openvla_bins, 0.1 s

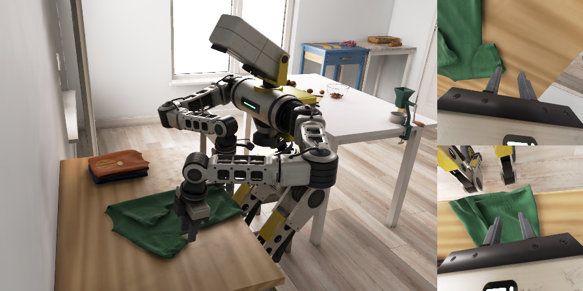R 23 132 1246, 1 91 41, 48 35 -80, 36. L -81 232 993, -14 86 50, 46 50 -73, 35. Base. Camera 710, 3 -91 -41

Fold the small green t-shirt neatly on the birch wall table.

132 135 123 131 128 130 83 121 132 130 126 128 127 80 128 128 128
